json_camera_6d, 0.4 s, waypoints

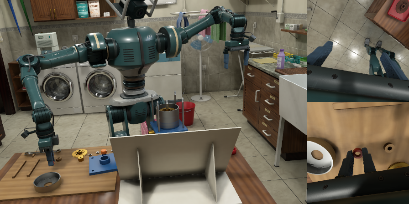R -434 252 1165, 7 94 32, -21 -30 93, 21. L 414 -188 1371, 6 94 33, -91 19 -37, 110. Base. Camera 1463, -6 -94 -33
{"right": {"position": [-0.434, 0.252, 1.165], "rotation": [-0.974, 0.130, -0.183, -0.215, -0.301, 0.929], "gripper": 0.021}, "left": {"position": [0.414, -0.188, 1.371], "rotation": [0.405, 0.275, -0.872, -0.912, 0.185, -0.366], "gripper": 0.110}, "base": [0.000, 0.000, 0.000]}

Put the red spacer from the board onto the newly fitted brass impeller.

{"right": {"position": [-0.323, 0.137, 1.147], "rotation": [-0.974, 0.131, -0.184, -0.216, -0.303, 0.928], "gripper": 0.000}, "left": {"position": [0.414, -0.188, 1.371], "rotation": [0.405, 0.275, -0.872, -0.912, 0.185, -0.365], "gripper": 0.110}, "base": [0.000, 0.000, 0.000]}
